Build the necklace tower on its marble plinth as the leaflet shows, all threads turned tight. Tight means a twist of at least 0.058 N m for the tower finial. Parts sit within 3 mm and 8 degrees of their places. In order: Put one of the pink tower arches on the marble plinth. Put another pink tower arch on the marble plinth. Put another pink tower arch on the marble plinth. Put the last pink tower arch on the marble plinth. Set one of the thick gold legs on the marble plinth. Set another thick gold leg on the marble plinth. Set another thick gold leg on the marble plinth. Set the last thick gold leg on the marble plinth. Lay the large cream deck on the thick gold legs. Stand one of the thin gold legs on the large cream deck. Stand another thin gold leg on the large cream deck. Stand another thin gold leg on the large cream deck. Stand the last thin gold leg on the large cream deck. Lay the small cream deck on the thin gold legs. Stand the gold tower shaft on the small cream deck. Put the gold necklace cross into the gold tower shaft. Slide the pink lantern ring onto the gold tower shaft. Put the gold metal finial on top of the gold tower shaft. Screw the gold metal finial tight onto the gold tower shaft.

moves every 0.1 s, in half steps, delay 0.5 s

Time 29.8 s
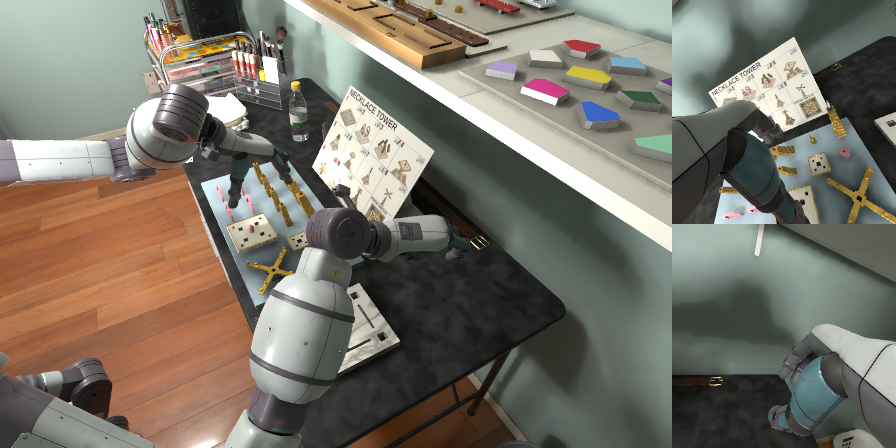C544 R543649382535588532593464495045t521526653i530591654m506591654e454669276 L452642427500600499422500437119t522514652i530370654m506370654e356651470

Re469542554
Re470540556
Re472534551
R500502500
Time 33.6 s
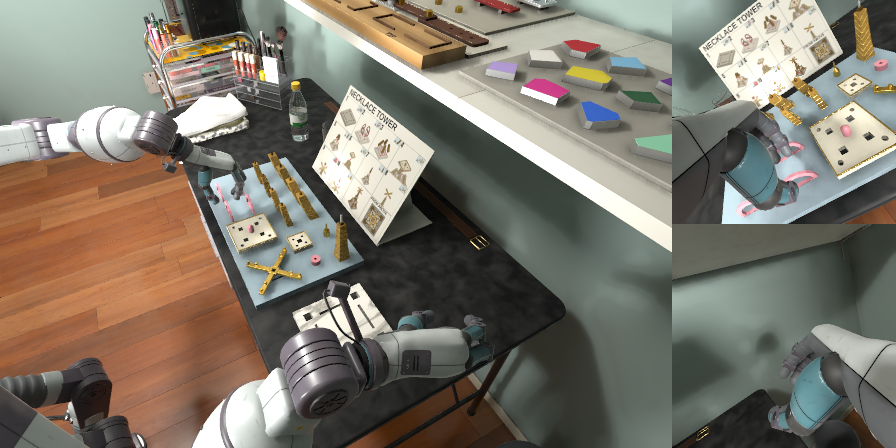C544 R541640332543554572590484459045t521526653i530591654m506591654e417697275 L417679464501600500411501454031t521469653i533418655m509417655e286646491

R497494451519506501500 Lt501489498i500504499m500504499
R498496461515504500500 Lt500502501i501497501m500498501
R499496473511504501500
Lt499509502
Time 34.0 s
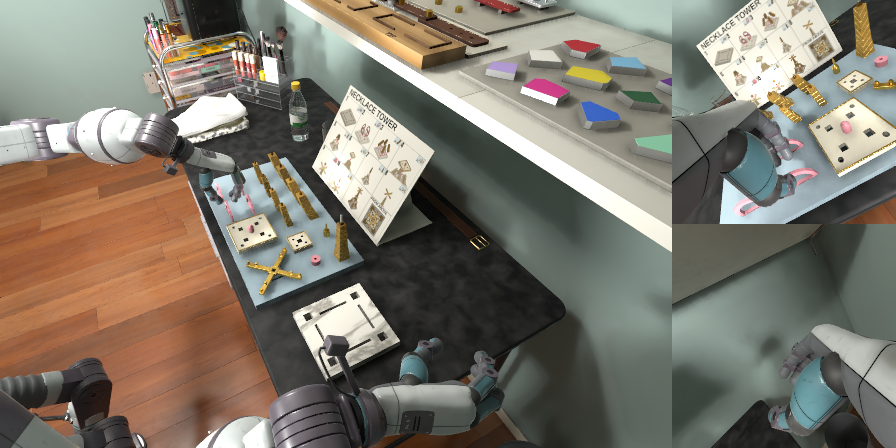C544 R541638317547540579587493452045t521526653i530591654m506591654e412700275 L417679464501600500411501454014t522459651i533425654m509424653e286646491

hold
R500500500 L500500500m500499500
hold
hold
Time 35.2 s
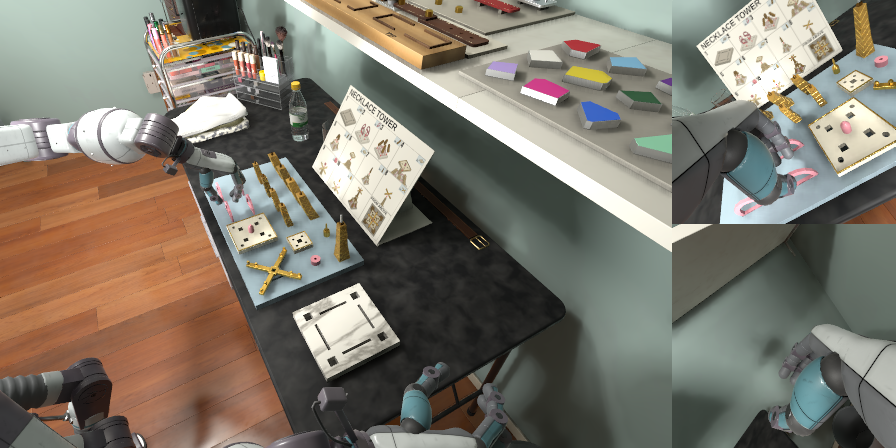C544 R540636308550531581585500448045t521526653i530591654m506591654e409702277 L417679464501600500411501454023t521464653i534420655m509420654e286646491

L494532502i500502500m500501500
L498528501t501493499i499504499m500503499
L500518500t500498500i500502500m500502500
Lt500496499i499504499m500502499
Lt499501500i501500500m500500501
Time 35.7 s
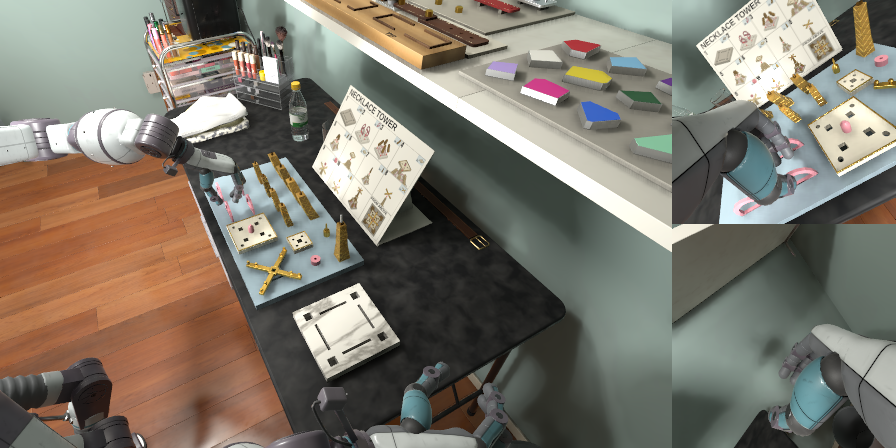C544 R540636308550531581585500448045t521526653i530591654m506591654e409701277 L417680464501600500411501454023t521464653i534420655m509420654e286647490

L500500500t500499500i500501500m500501500
Lt500495499i500503499m500503499
Lt500499501i500502500m500502500
Lt500498501i500504501m500504501
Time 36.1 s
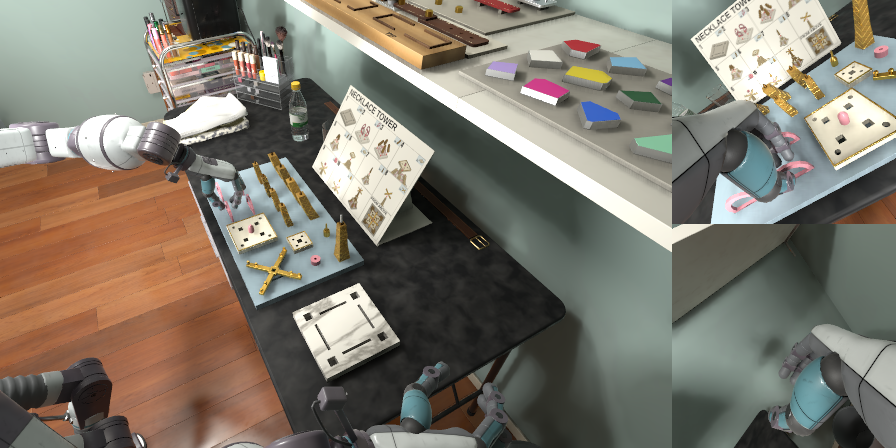C544 R540636308550531581585500448045t521526653i530591654m506591654e409701277 L416685464501600500411500453014t522458653i533425654m509424654e284648489

Lt500498501i500503501
Lt500496500i500505500m500505500
Lt500495500i500507500m500506500
Lt500495500m500506500
Lt500498499i499503499m500501499
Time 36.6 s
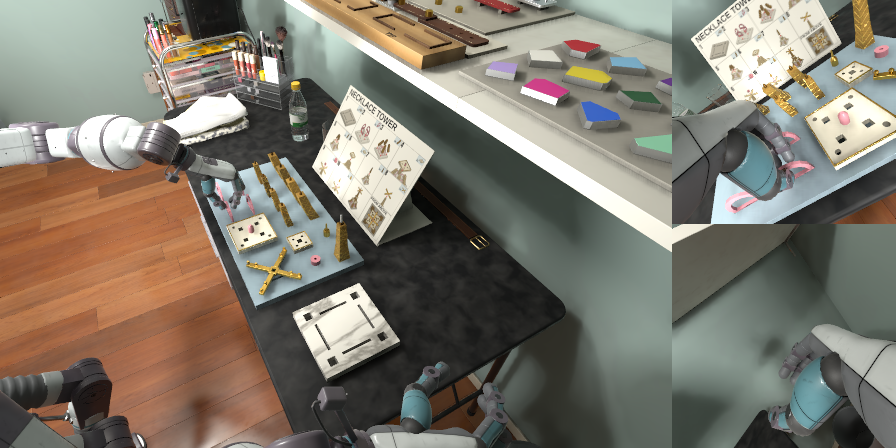C544 R540636308550531581585500448045t521526653i530591654m506591654e409701277 L416685464501600500411501453010t521457653i534427655m509426654e284648489

Lt501491497i499504498m500502498
Lt501485495i498507497m500505497
Lt502482493i498509496m499507496
Lt502483494
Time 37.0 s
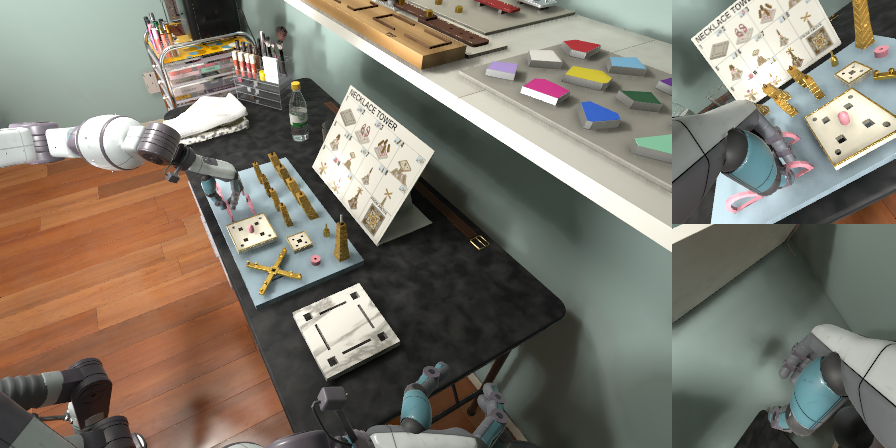C544 R540636308550531581585500448045t521526653i530591654m506591654e409701277 L416685464501600500411501453002t521454654i534433656m509432655e284648489

Lt502483494i498510496m499508496
Lm500508497
hold
hold
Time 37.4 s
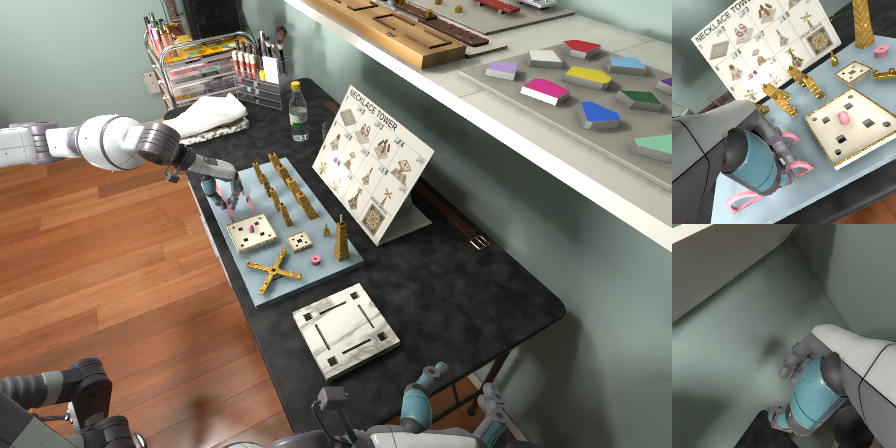C544 R540636308550531581585500448045t521526653i530591654m506591654e409701277 L416685464501600500412501453000t522453653i534433655m509432654e284648489

L500492500
L500484500
L500476500
L500472500
L505454495
L512438484e532482512
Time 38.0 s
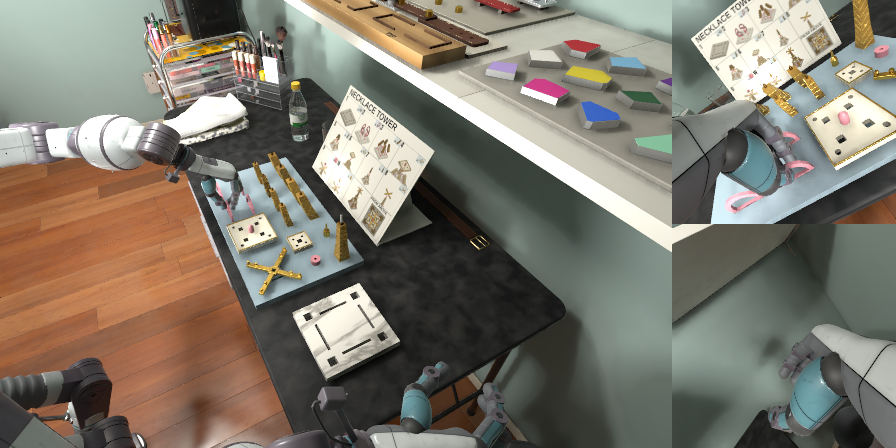C544 R540636308550531581585500448045t521526653i530591654m506591654e409701277 L416685464501600500412501453000t522452653i534433655m510432654e284648489

L534432458e570492508
L555440429e606506500
L574460407502500501500e635522486
L581478399e641524476
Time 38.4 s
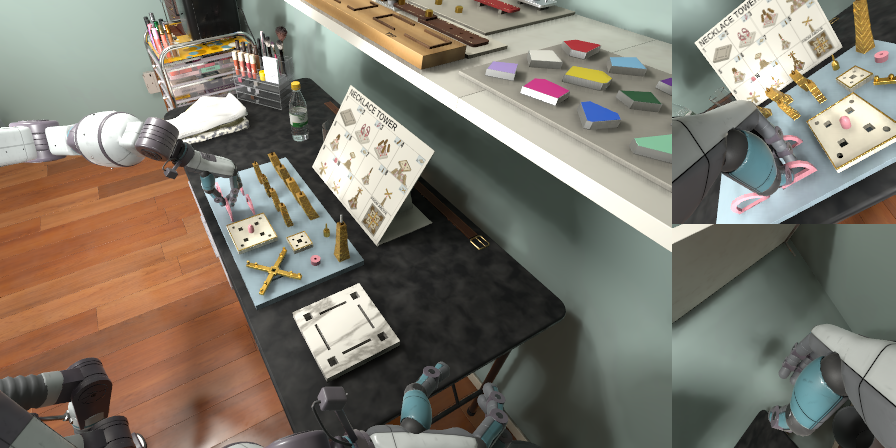C544 R540636308550531581585500448045t521526653i530591654m506591654e409701277 L416681464501600500411501453000t522452653i534433655m510432654e285647490

L583494395502500501500
L583500395502500501500
L586502396502500501500e635520449
L588502397e630510446
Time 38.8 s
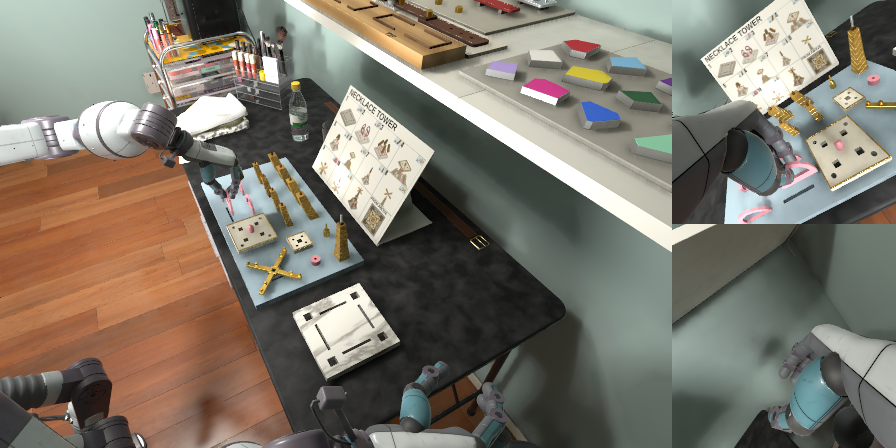C544 R540636308550531581585500448045t521526653i530591654m506591654e409702277 L424668454501600500412501453000t522452653i534433655m510432655e304647490

L592502403502500499500e625504441
L594504404502500499500e621502434
L598502409504500499500e616496429
L600502411e610484431
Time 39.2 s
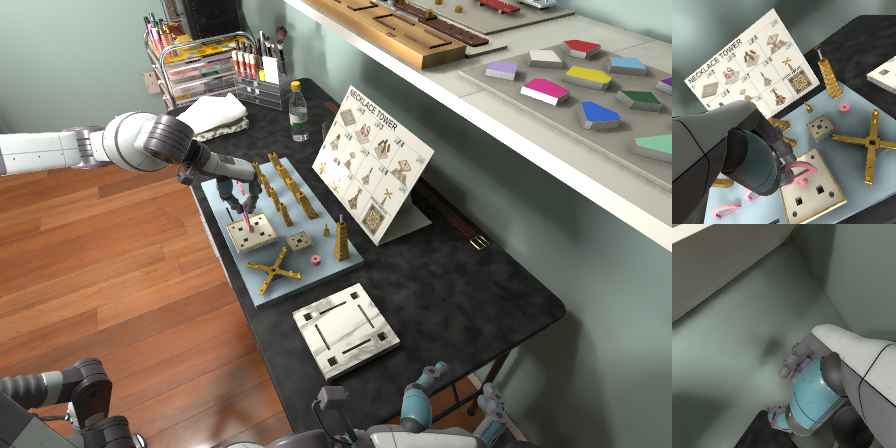C544 R540636308550531581585500448045t521526653i530591654m506591654e409701277 L441666433500600502412500453000t522452653i534433655m510432655e332652482

L604502416502502499500e607456444
L605502422502500499500e602452441
L608502425502500499500e597460428
L610504425e589474416
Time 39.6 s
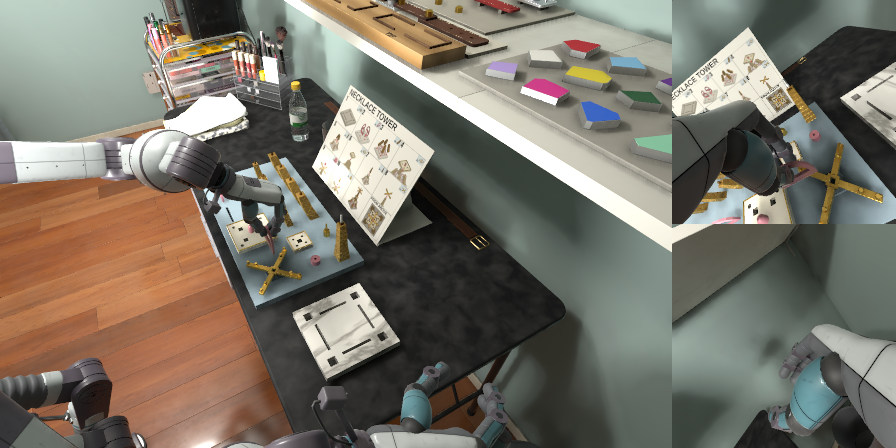C544 R540636308550531581585500448045t521526653i530591654m506591654e409701277 L459667413499600503412500453000t522452653i534433655m510432655e357652469

L613504428e585462417
L612510430501500498500e585426431
L607518436e580398443
L594530443501500498500e568400446
